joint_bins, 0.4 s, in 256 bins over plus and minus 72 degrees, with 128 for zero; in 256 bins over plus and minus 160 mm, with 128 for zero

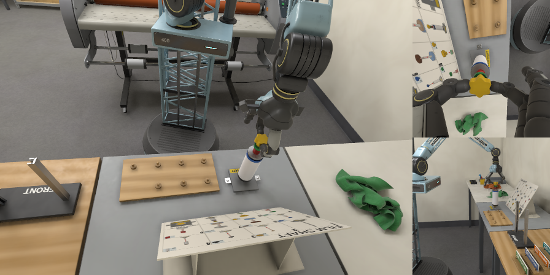R joints -66 46 -50 98 43 56 172, 644 363 235, 0 0 -100, -99 -12 0, 35, tips 0 -33 158, 30 94 176, 0 26 160, -30 95 176. Torso joints 580. Base. Camera 1073 194 701, -66 0 -75, -13 99 11

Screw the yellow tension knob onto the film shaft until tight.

127 129 126 128 129 129 127 64 128 122 130 128 128 128 128 136 131 128 128 128 128 128 128 128
